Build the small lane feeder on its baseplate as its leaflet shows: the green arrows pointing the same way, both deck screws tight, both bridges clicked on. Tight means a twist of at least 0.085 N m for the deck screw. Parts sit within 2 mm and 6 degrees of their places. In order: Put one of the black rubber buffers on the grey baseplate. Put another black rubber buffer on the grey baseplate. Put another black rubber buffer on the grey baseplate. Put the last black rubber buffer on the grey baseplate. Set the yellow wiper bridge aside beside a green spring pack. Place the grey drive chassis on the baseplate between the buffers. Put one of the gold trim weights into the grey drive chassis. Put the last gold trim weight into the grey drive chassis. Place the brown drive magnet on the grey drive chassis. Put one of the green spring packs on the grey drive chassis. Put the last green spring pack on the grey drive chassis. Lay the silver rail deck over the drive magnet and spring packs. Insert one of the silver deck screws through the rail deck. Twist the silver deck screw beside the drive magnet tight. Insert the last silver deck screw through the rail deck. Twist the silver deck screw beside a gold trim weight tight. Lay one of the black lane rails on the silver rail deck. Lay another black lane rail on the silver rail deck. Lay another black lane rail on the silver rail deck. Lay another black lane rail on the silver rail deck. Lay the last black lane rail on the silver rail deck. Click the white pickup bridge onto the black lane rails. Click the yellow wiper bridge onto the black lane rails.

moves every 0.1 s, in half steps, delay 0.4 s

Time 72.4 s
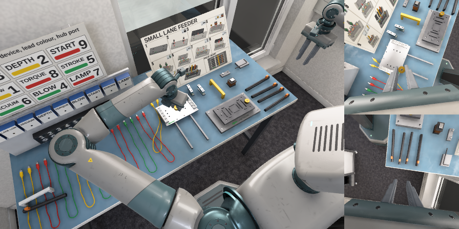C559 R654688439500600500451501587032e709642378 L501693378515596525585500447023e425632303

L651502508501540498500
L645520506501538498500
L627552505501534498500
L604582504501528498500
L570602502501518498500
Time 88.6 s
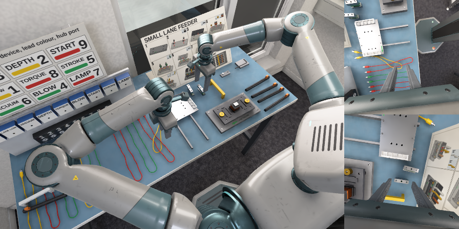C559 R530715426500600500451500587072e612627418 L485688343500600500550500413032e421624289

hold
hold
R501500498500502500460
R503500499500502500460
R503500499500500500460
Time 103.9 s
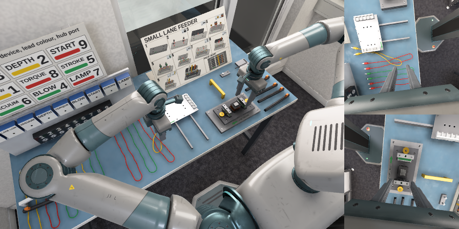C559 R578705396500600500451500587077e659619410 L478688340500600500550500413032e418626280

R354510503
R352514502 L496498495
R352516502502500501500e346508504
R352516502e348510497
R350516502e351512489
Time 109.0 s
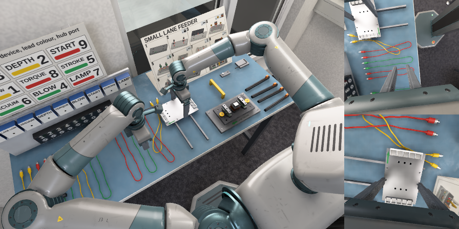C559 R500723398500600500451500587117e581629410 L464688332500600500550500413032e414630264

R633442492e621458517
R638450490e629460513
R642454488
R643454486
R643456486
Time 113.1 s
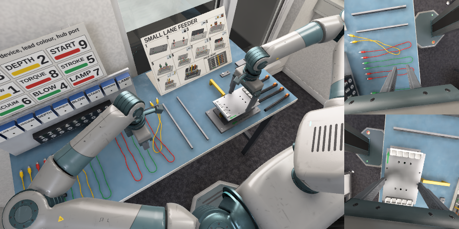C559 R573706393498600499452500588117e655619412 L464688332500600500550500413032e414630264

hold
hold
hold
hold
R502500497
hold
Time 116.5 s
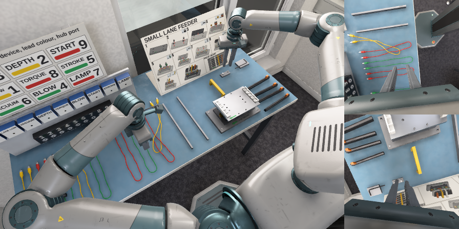C559 R565705453500600499400500491022e642629417 L464688332500600500550500413032e414630264

R501512498
hold
hold
hold
hold
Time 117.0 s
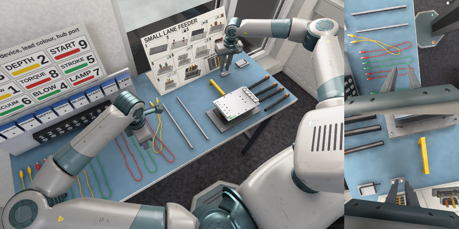C559 R565718457500600499401500483022e640635418 L464688332500600500550500413032e414630264

R502512497502498501500
R504526498503496499500
R504538498503494499500
R503538499
R501526498
R501514498
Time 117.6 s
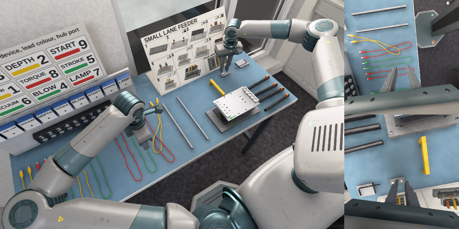C559 R565719457500600499401500483022e640635418 L464688332500600500550500413032e414630264

hold
R502500497500500500478
hold
hold
hold
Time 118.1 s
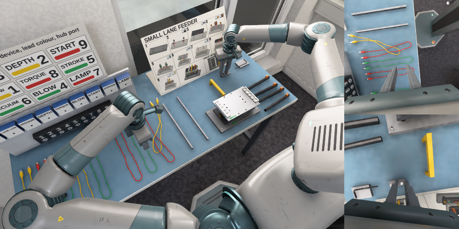C559 R565725457500600500402500480022e640638419 L464688332500600500550500413032e414630264

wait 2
R501478498
R501454498
R502416489502496501500
R505388477500492500500
R511382448500480500500e530442486
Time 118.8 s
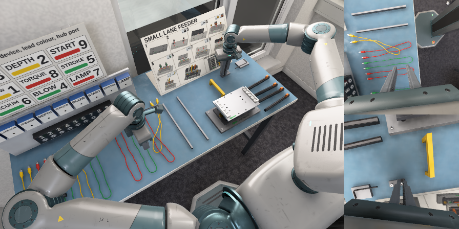C559 R565725456500600500402500480009e640639419 L464688332500600500550500413032e414630264

R519390417498470499500e542444482
R525410388498460499500e553452479
R529428372498454499500e559464478
R531440361498450499500e559472478
R531446357497448501500e552476478
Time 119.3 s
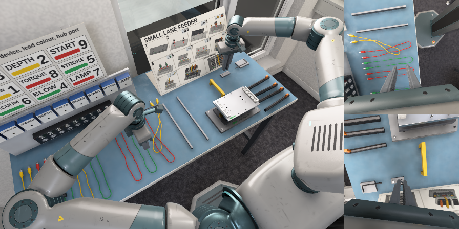C559 R566711454500600501403500476009e643632417 L464688332500600500550500413032e414630264

R532448355497446501500e544476478
R532450355498446499500
R531454357498448499500
R530464363498450499500
R526496379497456498500e516494493
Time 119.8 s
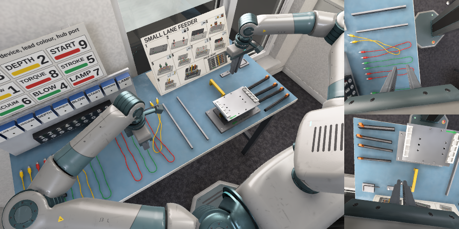C559 R571696431499600502414500449009e655624413 L464688332500600500550500413032e414630264

R521528402497464498500e509508501
R514558436497476498500e500520507
R509568463
R505556482
R503534492
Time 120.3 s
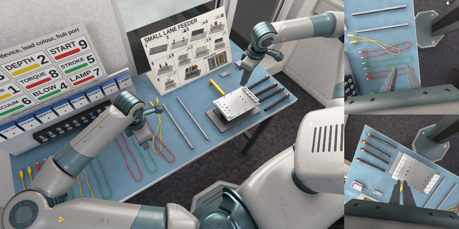C559 R576688404499600502436501423009e662620409 L464688332500600500550500413032e414630264

hold
R502506497
hold
hold
hold
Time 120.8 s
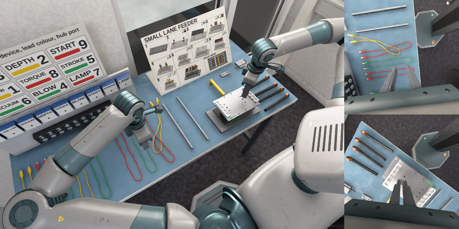C559 R578699396500600500445500417009e661624410 L464688332500600500550500413032e414630264

hold
R500504500
R502510501
R502516501
R503516499
R501516498
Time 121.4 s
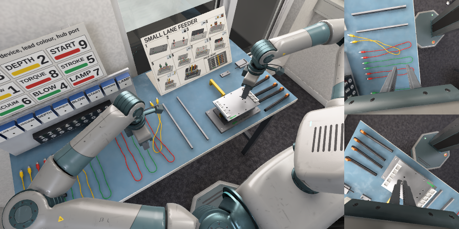C559 R578700396500600500445500417009e662624411 L464688332500600500550500413032e414630264

R501516498
R501516498
R501514498
R501510498
hold
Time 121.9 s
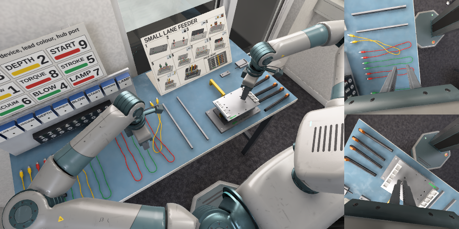C559 R578703396500600500445500417009e661626411 L464688332500600500550500413032e414630264

hold
hold
R501500498499526502500
R501500498499554502500e498498499
R501500498501594503500
R501500498500622500500e494486498
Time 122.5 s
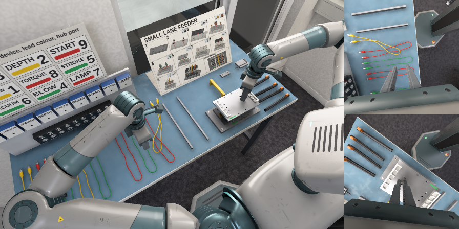C559 R578705396500600500445500417009e661627411 L464688332500600500550500413032e414630264

R501500498500642500500
R501500498500652500500
R501500498500656500500e496490500
R501500498500656500500
R501500498500656500500
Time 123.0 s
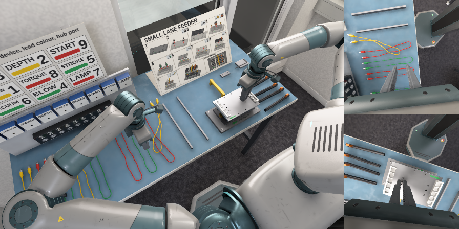C559 R578705396499600500417500444009e661627411 L464688332500600500550500413032e414630264

R500500500500656500500e496490500
R500500500500656500500
R500500500502656501500e498488499
R498500499502658501500
R498500499502658501500e498486499
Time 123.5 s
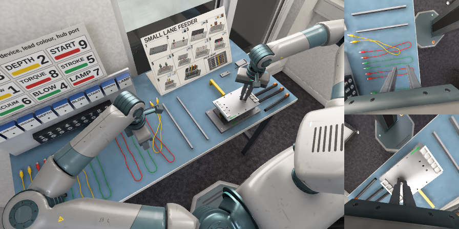C559 R578705396500600500410500543009e661624411 L464688332500600500550500413032e414630264

R500500500500658500500 L501500498
R501500498499656502500e498486496
R501500498500656500500
R501500498502656501500
R501500498500656500500e495486497
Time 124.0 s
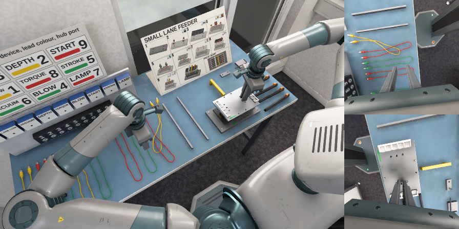C559 R578705396500600500493500600009e660622411 L464688332500600500550500413032e414630264

R501500498500656500500
R501500498500656500500
R501500498500656500500e495486497
R501500498500658500500
R501500498500654500500
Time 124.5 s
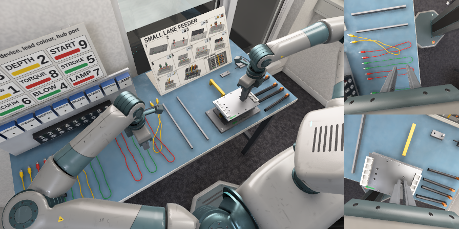C559 R578705396500600500583500556009e660620410 L464688332500600500550500413032e414630264

R501500498500636500500e494486498
R501500498500610500510
R501500498500574500506
hold
hold
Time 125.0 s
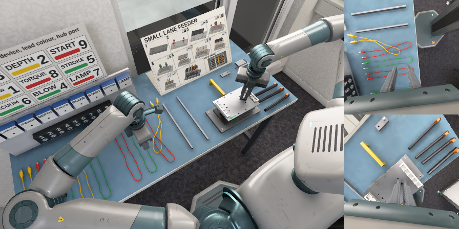C559 R578705396499600500590500456009e660617409 L464688332500600500550500413032e414630264

hold
hold
R501498498500496500500
R501498498500474500500
R501498498500444500500
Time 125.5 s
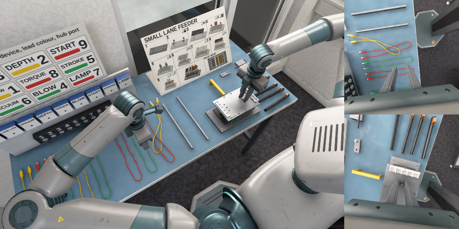C559 R578705396499600500557500418019e659615409 L464688332500600500550500413032e414630264

R501500498500406500500e501508503
R501500498500374500500
R501498498500354500500
R501498498500344500500e500514504
R500498500502342501500
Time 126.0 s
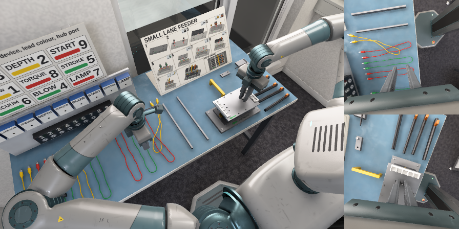C559 R578705396500600500565500424015e659616409 L464688332500600500550500413032e414630264

R501498498502340501500e498512503
R501498498500340500500
R501498498500340500500e500512504
R501500498500340500500
R501500498500340500500e502512504
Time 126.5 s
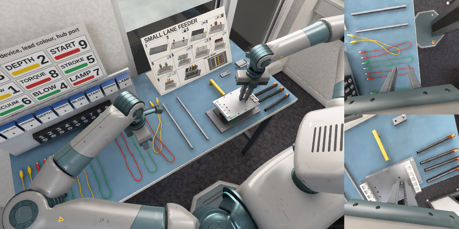C559 R578706396500600500600500507015e660618410 L464688332500600500550500413032e414630264

R501500498500338500500
R501498498500338500500
R501498498500338500500e498512503
R501498498500340500500
R501498498500340500500
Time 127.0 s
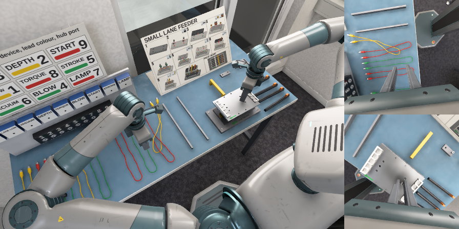C559 R578706396500600500541500591015e660621410 L464688332500600500550500413032e414630264

R501498498500340500500e501512503
R501500498500340500500
R501500498500340500500e501508503
R501498498500338500500
R503498499500342500500
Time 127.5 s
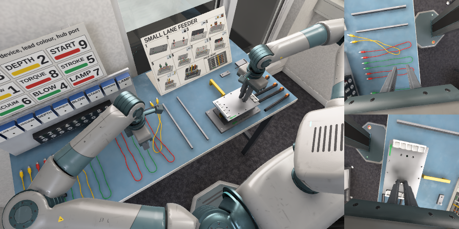C559 R578705396500600500439500579015e660624411 L464688332500600500550500413032e414630264

R503498499500360500500e499510502
R501498498500386500485
R501498498500426500500
R501498498500460500500
hold
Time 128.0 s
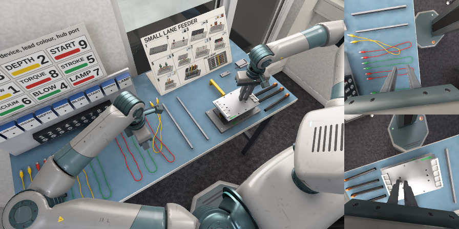C559 R578705396500600500401500484015e661626411 L464688332500600500550500413032e414630264

R501498498502498501500
R501498498502524501500
R501498498500554500500
R501498498500594500500e496490500
R501498498500626500500
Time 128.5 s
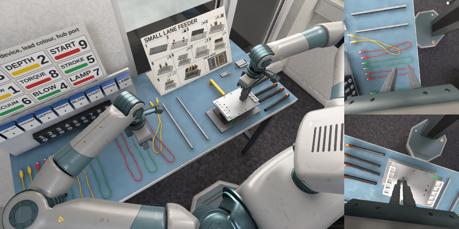C559 R578706396500600500422500437008e661627411 L464688332500600500550500413032e414630264

R501498498500646500500
R501498498500654500500e496488500
R501498498500658500500
R501498498500660500500e494484498
R499498497500660500500
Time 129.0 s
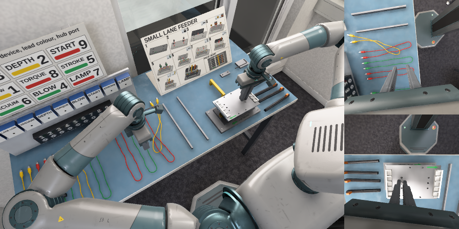C559 R578706396499600500404500473008e661626411 L464688332500600500550500413032e414630264

R499498497500662500500e496486500
R499500497500662500500
R501500498499662502500e495488497
R501500498499660502500
R501500498500660500500
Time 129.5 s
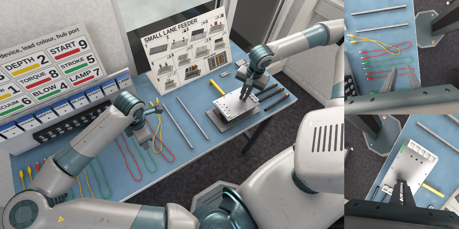C559 R578706396500600500429500570009e660624411 L464688332500600500550500413032e414630264

R501500498500660500500e497488498
R501500498500660500500
R501500498500660500500e495484497
R501500498500660500500
R501500498500662500500
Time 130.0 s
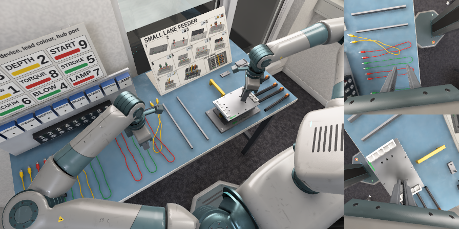C559 R578706396500600500529500596009e660622410 L464688332500600500550500413032e414630264

R501500498500662500500e495484497
R501500498500662500500
R501500498500658500500
R501500498500638500500e497486498
R501500498500614500510
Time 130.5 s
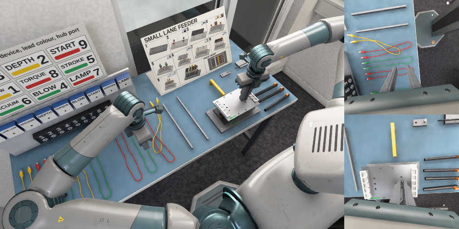C559 R578706396500600500598501520008e660619410 L464688332500600500550500413032e414630264

R501500498500574500506
hold
R501498498500518500500
hold
R501498498500502500500
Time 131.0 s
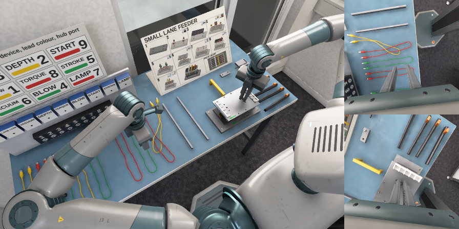C559 R578706396499600500571501429019e660616409 L464688332500600500550500413032e414630264

hold
hold
R503496499500472500500
R504496500499442497500
R504496500499404497500e500508504
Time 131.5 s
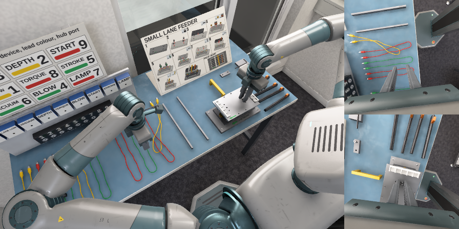C559 R578706396499600500557501417014e659616409 L464688332500600500550500413032e414630264

R503498499501374498500
R501498498500354500500e500512504
R501498498500346500500
R503498499500342500500e501512503
R501500498500340500500
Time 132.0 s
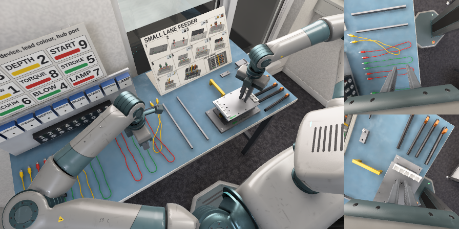C559 R578706396500600500580500440014e659616409 L464688332500600500550500413032e414630264

R501498498499340502500e503514502
R501498498499338502500
R501498498500338500500e502514504
R501500498500338500500
R501500498500340500500e502512504
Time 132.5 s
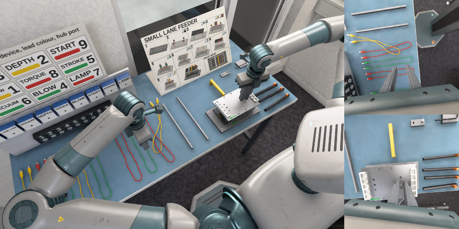C559 R578706396500600500592499538014e660619410 L464688332500600500550500413032e414630264

R501498498500340500500
R501498498500340500500e501510503
R502498497500340500500
R501498498500340500500e501512503
R501498498499340502500
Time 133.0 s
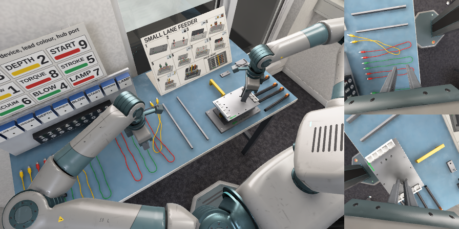C559 R578706396500600500510500600014e660622410 L464688332500600500550500413032e414630264

R501500498500342500500e501510503
R501500498500344500500
R501498498500344500500
R501498498500346500500e498510503
R501498498500362500500
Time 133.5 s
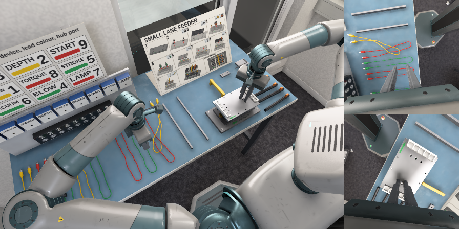C559 R578705396499600500417500556014e661624411 L464688332500600500550500413032e414630264

R501498498500384500485
R501500498500420500500
R501500498500454500500
hold
R501500498500494500500
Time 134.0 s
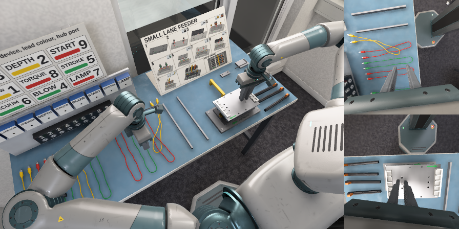C559 R578705396499600500408499460014e662626411 L464688332500600500550500413032e414630264

R501500498500520500500
R501500498500548500500e496494500
R501500498500584500500
R501500498500616500500
R501500498500636500500e498490499
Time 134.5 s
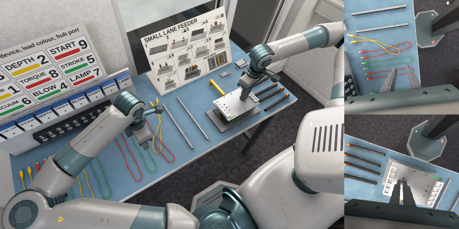C559 R578705396500600500422500437009e661627411 L464688332500600500550500413032e414630264

R501500498500646500500
R501500498500650500500e497486498
R501500498500652500500
R501500498502654501500
R501500498502658501500e498488499
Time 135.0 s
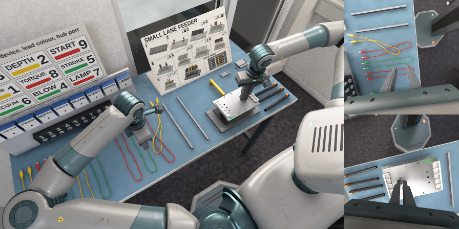C559 R578706396500600500400500496009e661626411 L464688332500600500550500413032e414630264

R501500498500660500500
R501500498500660500500e494484498
R501500498500660500500
R501500498500660500500e494486498
R501500498500660500500
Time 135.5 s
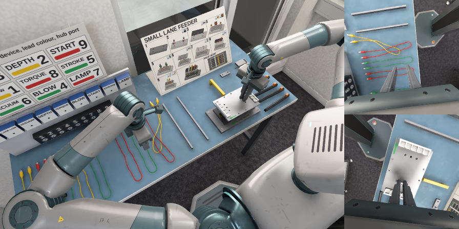C559 R578706396500600500446499584009e661624411 L464688332500600500550500413032e414630264

R503500499500660500500
R503500499500662500500e494486498
R503500499500662500500
R501500498500662500500
R501500498500660500500e492486497
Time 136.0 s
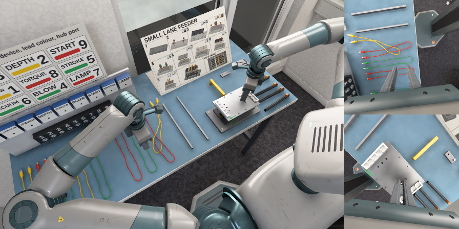C559 R578706396500600500548500588009e660621410 L464688332500600500550500413032e414630264

R501500498500660500500
R501500498500660500500e495482497
R501500498500650500500
R501500498500628500500
R501500498500594500510
